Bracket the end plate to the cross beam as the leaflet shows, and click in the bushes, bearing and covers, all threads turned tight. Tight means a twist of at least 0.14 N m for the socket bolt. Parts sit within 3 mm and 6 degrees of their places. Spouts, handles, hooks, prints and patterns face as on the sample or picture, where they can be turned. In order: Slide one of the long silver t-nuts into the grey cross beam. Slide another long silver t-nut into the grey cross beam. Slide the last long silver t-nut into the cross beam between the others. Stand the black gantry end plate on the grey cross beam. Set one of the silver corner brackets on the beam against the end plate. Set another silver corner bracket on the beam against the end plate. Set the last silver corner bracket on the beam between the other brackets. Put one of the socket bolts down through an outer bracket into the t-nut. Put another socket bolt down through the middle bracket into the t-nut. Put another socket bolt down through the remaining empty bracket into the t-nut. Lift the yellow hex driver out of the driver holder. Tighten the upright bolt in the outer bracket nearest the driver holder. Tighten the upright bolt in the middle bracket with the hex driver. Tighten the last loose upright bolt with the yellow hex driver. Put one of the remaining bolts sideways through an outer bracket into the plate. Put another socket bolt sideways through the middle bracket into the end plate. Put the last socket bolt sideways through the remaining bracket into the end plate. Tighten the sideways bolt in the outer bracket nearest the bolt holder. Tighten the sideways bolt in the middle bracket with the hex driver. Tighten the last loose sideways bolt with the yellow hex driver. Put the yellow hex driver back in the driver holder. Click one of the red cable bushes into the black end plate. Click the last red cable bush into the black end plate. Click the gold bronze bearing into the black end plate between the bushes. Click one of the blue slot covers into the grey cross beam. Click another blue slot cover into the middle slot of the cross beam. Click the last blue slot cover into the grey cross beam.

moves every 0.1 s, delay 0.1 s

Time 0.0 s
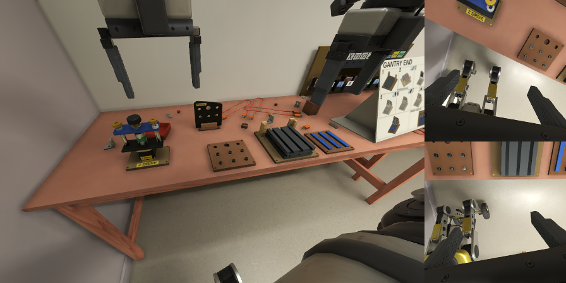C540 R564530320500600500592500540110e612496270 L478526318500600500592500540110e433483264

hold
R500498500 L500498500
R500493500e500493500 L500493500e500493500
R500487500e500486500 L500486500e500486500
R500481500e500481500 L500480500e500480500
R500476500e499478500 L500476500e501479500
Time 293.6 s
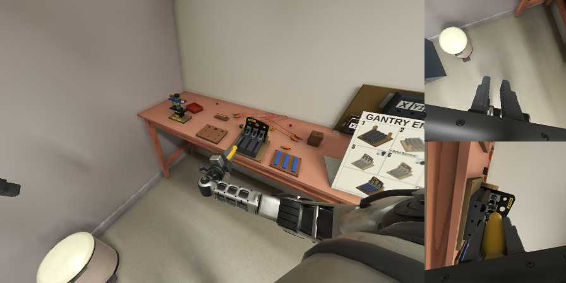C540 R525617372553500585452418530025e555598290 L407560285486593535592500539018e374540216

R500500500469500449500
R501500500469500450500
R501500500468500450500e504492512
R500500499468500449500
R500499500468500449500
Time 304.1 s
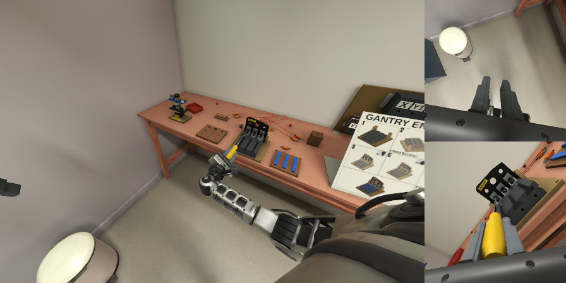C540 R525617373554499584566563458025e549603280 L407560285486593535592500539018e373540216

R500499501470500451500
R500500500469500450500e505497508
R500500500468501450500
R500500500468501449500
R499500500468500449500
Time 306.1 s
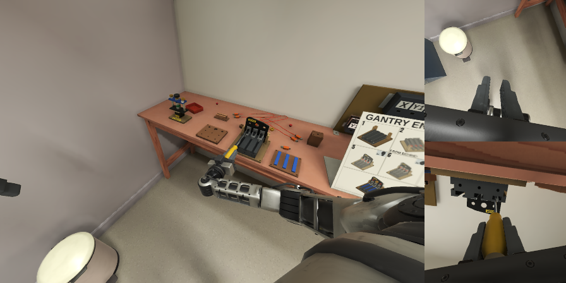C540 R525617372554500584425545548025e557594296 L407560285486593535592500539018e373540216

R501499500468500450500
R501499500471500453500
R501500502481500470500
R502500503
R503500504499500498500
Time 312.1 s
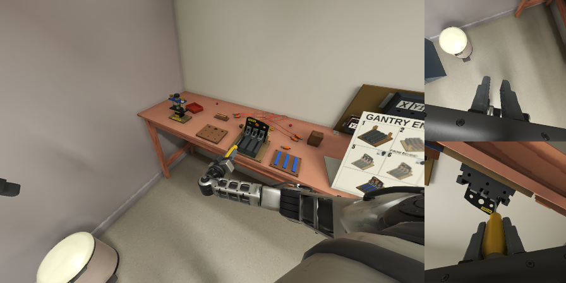C540 R525617372554500584441571538025e557594296 L407560285486593535592500539018e374540216

R501500501471500453500
R502500501481500470500
R502500502
R502499504
R503500506500500500500
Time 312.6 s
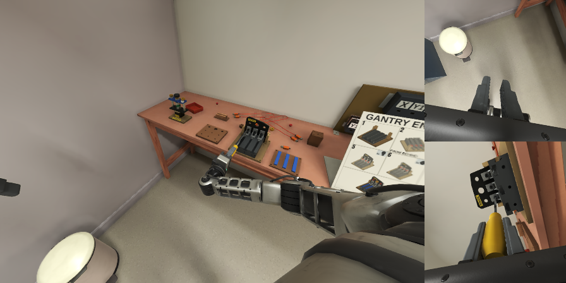C540 R526617373554500584489599508025e558591300 L407560285486593535592500539018e373540216

R502500504
hold
hold
R500500501510500516500
R500500501521500533500
R500500501525500540500
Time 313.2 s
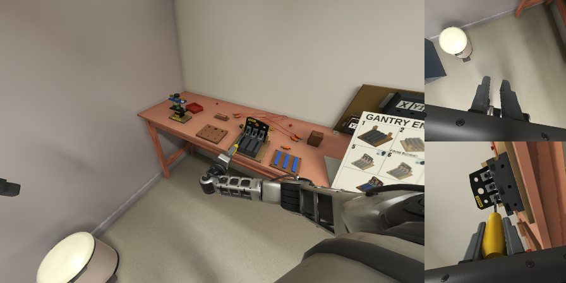C540 R526617374554500584481597513025e558591300 L407560285486593535592500539018e374540217

R501500501525500540500
R500500501525500540500
R500501501524500538500e499503495
R500501501518500528500
R501500501511500518500
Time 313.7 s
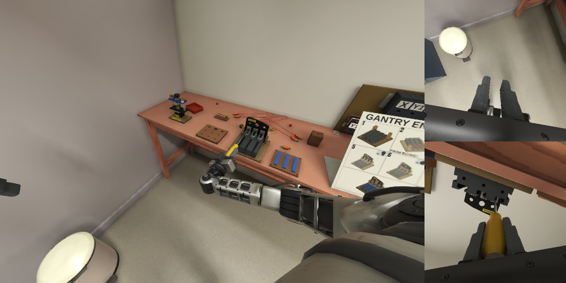C540 R526617374554500584425546548025e557594296 L407560285486593535592500539018e374540217

R501500501508500513500
R501500501507500511500
R500500501507500511500
R500500501507500511500
R500500501507500511500
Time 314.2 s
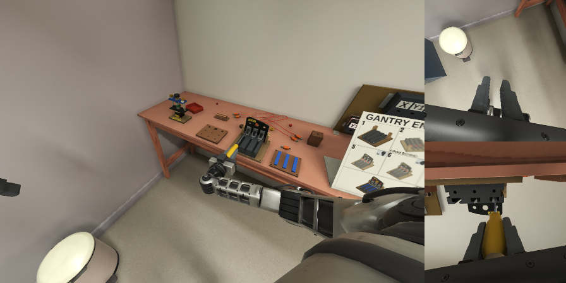C540 R526617375554500584417516553025e557595295 L407560285486593535592500539018e374540217

R501500501507500511500
R501500501507499512500
R501500501507499512500
R500500501507500511500
R500500501507500511500
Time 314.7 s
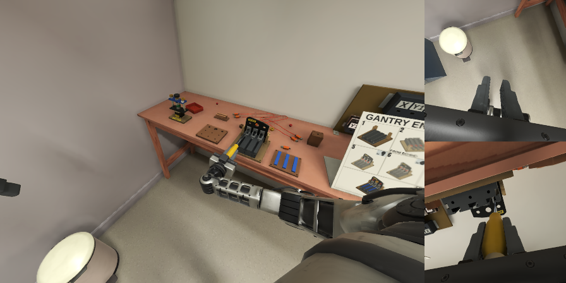C540 R526617375554500584416491554025e557596293 L407560285486593535592500539018e374540217

R500500501507500512500
R500500501507500512500
R500500501507500511500
R500501501507500511500
R500500501507500512500
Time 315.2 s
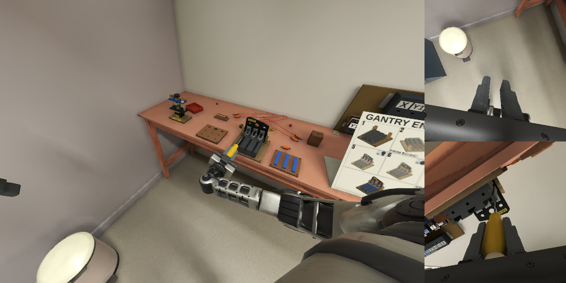C540 R526617375554500584420468551025e556597292 L407560285486593535592500539018e374540216

R500500500507499512500
R501500500507499511500
R500500501507500511500
R500500501507500512500
R500500501507500512500
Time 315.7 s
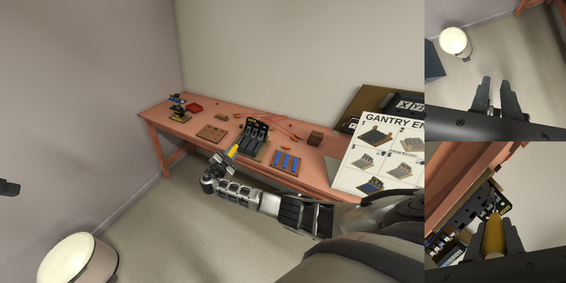C540 R526617375554500584429445545025e555597291 L407560285486593535592500539018e373540216

R500500501507499511500
R500500501507500511500
R500500501507500512500
R500500501507500512500
R500500500507499512500
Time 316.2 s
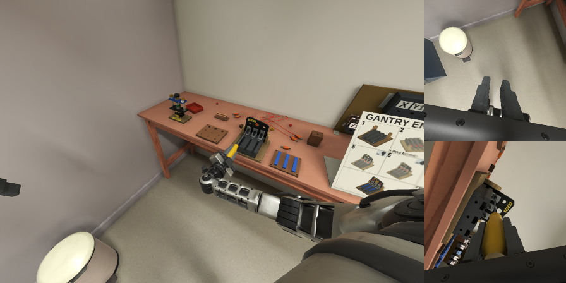C540 R526617375554500584443426536025e555598290 L407560285486593535592500539018e374540216

R500500501508499513500
R500500500499500498500
hold
hold
hold
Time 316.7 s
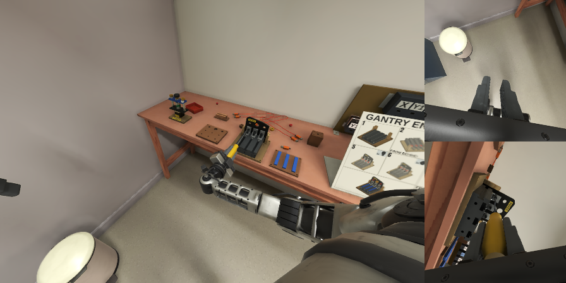C540 R526617375554500584445424535026e555598290 L407560285486593535592500539018e373540216

hold
R500500500503500504500
R500500500504500506500
R500500500503500505500
R500499500502500504500
R500500500502500504500
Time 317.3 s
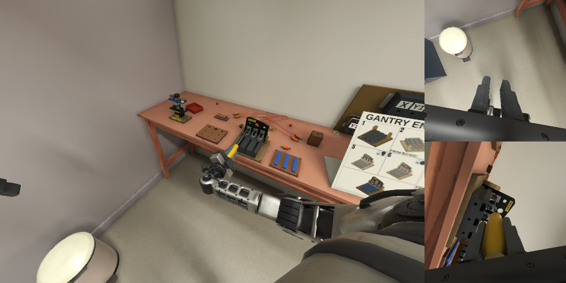C540 R526617375554500584447422533026e555598289 L407560285486593535592500539018e374540216

hold
R500500500502500504500
R500500500502501503500
R500500500498501497500
R500499500494500492500
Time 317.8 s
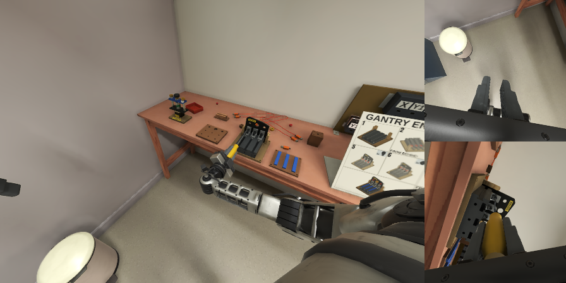C540 R526617375554499584448421533026e555598289 L407560285486593535592500539018e374540216

R499499498495500493500
R498500496
R497501496499500498500
R498500496499500498500
R499500497
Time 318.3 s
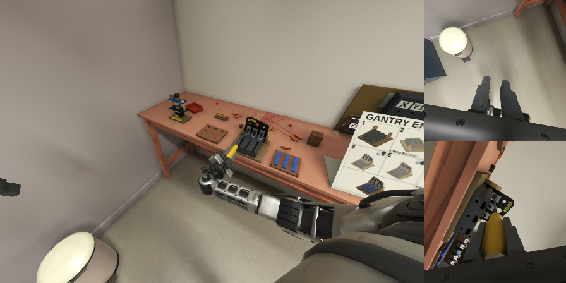C540 R525617373554500584441429538026e555598289 L407560285486593535592500539018e374540216

hold
R500500500500500499500
hold
hold
R500500499499500499500
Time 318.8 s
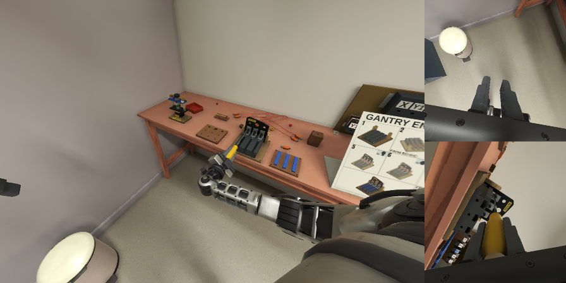C540 R525617373554500584440430538026e554599289 L407560285486593535592500539018e374540216

R500500498498500497500
R501500495494500491500
R503500493489500483500
R506501492483500473500
R509501492478500464500
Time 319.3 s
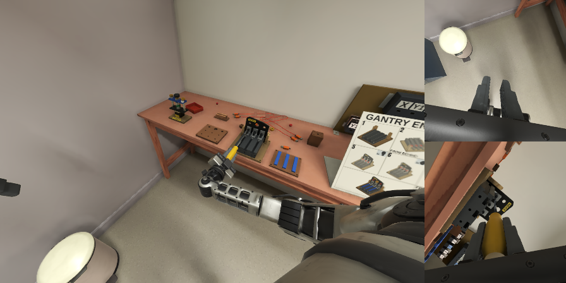C540 R525617371554500584431443544026e556599289 L407560285486593535592500539018e374540216

R511500493475500460500
R511500493474500459500
R511500494476500461500
R510500495480500467500
R508500497486501476500e509494506
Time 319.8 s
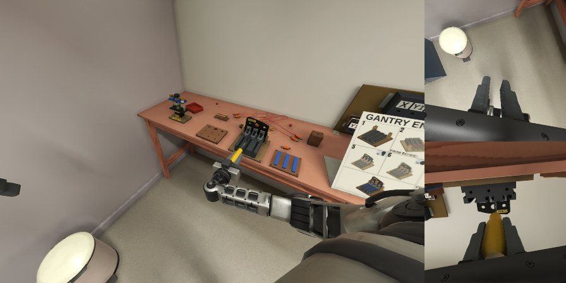C540 R531617367554500584418522552026e564597290 L407560285486593535592500539018e374540216

R505500499491501485500
R502499500495500493500
hold
hold
hold
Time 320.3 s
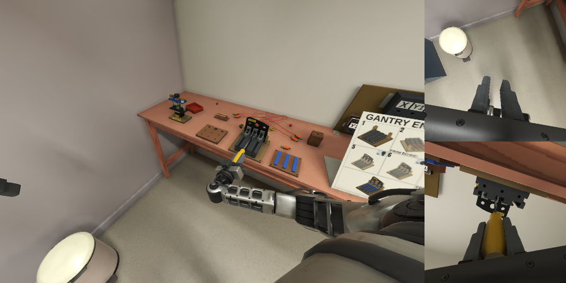C540 R533617366554500584427550547026e566595292 L407560285486593535592500539018e373540216

R500500502
R500499504
R501499504
R502500504
R503500504
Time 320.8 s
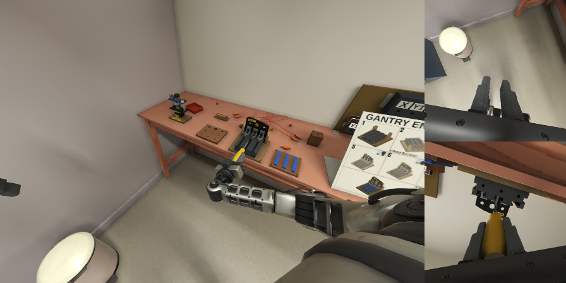C540 R533617367554500584427549547026e566595292 L407560285486593535592500539018e374540216

R503500504
R502500503
hold
hold
R501500501513500521500
R500500501526500542500
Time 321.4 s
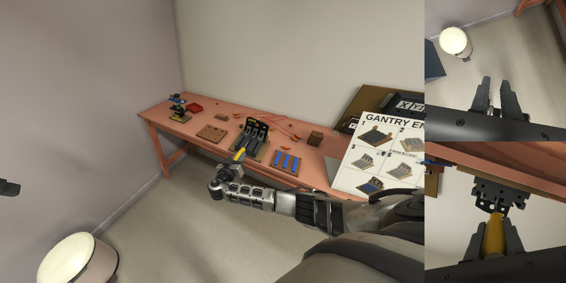C540 R534617368554500584427549547026e566595292 L407560285486593535592500539018e374540217

R500500501531500550500
R500500501532500551500
R501500501532500551500
R500500501532500551500
R500500501531500551500
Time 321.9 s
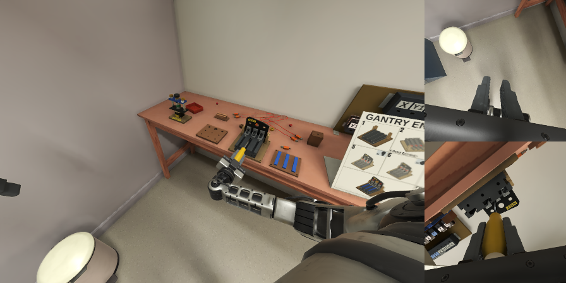C540 R534617369554500584426452547026e565598287 L407560285486593535592500539018e374540217

R500500501531500552500
R501500501531500552500e497504493
R501500501531500551500
R501500501531500551500
R501500501531500552500
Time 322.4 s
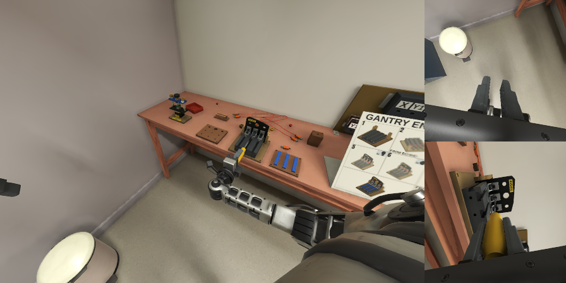C540 R534617369553500585503400498026e562601282 L407560285486593535592500539018e374540217

R501500501531500552500
R501500501531500552500
R501500501531500552500e496502495
R501501501531500551500
R501501501531500551500
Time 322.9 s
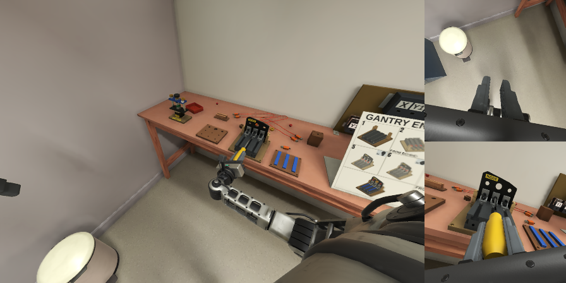C540 R534616369553500585577459451026e560603277 L407560285486593535592499539018e374540217

R501501501532500552500
R501501501532500552500
R500501501529500548500
R499500499518499530500
R498500497
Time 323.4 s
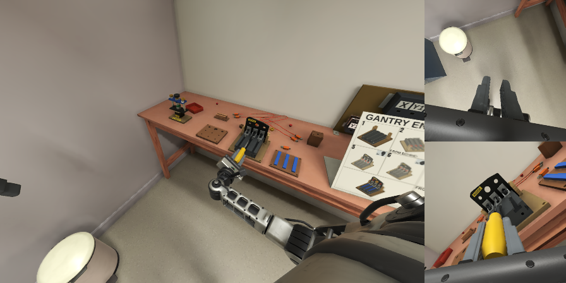C540 R534617369554499584567562458026e557605274 L407560285486593535592500539018e374540216

R497500495501500502500
R496500495498500497500
R497500497487500480500e504499503
R499500499475500461500
R500500501470500451500
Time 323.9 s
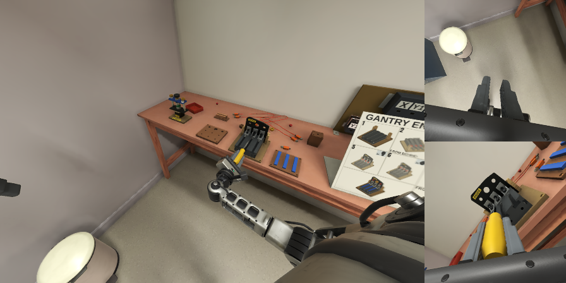C540 R533617367554500584568560457026e557605273 L407560285486593535592500539018e374540216

R500500501469500449500
R499500500468500449500
R499500500468500450500
R500499500469500450500e506496509
R500500500469500449500
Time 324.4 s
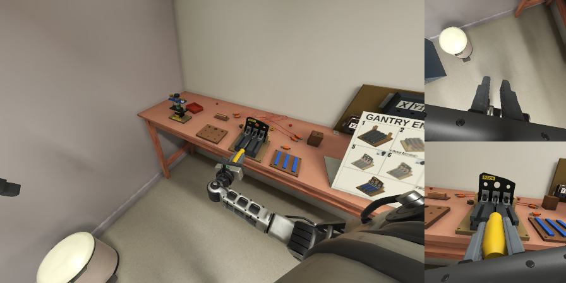C540 R533617367553500585576457452026e559604276 L407560285486593535592500539018e373540216

R500500501469500449500
R500501501468501449500
R500500500468501449500
R500500500468500449500
R500500500469500450500e507495511
